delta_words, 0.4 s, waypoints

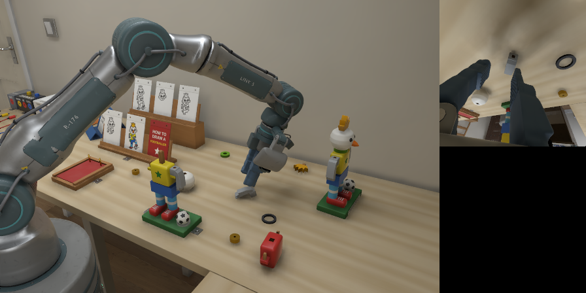R 67 512 847, -35 94 -2, 8 1 -100, 42. Camera 1329, -1 43 90, 100 3 0

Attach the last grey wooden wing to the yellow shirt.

R right 1 down 2 near 2
